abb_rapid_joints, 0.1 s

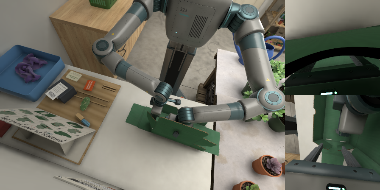R joints 77 18 -92 97 81 -87 -11, 549 -22 97, -7 -1 -100, 100 1 -7, 82. L joints 74 27 -99 93 82 -77 67, 560 116 16, -14 0 -99, 1 -100 0, 120. Torso joints 809. Base. Camera 929 -10 875, -51 -14 -85, -35 94 5
T_ROB_R: MoveAbsJ [77.1,18.3,-92.1,97.2,81.1,-86.8,-11.3], vmax, fine, tool0;
T_ROB_R: g_MoveTo 81.7;
T_ROB_L: MoveAbsJ [74.2,27.1,-99.3,92.7,82.3,-77.5,67.4], vmax, fine, tool0;
T_ROB_L: g_MoveTo 119.7;
Set_torso [808.5];
Set_base [0.0,0.0,0.0];

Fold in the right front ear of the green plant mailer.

T_ROB_R: MoveAbsJ [76.4,17.9,-92.8,96.6,78.4,-85.2,-11.3], vmax, fine, tool0;
T_ROB_R: g_MoveTo 72.7;
T_ROB_L: MoveAbsJ [73.4,26.9,-99.6,91.6,82.7,-77.2,66.4], vmax, fine, tool0;
T_ROB_L: g_MoveTo 120.0;
Set_torso [806.9];
